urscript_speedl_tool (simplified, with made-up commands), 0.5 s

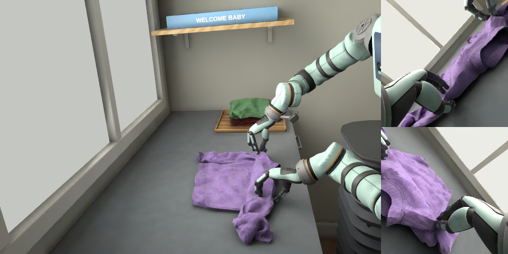R 185 453 1033, 0 100 0, -100 0 2, 0, tips 13 33 105, 19 43 106, 5 43 105. L 167 490 809, -39 91 14, 86 42 -30, 27, tips 13 -19 104, 18 -60 105, 4 -59 105. Base. Camera 1290, -3 32 95, 100 9 0

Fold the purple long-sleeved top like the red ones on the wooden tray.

right: speedl(in_tool([0.000, 0.000, 0.000, 0.00, 0.00, 0.00]), a=5)
right: rq_move(255)
right: set_thumb([0.000, 0.000, 0.000])
right: set_index([0.000, 0.000, 0.000])
right: set_middle([0.000, 0.000, 0.000])
left: speedl(in_tool([0.000, 0.000, 0.000, 0.00, 0.00, 0.00]), a=5)
left: rq_move(208)
left: set_thumb([0.000, -0.006, 0.000])
left: set_index([0.000, 0.014, 0.000])
left: set_middle([0.000, 0.011, 0.000])
set_base([0.000, 0.000, 0.000])
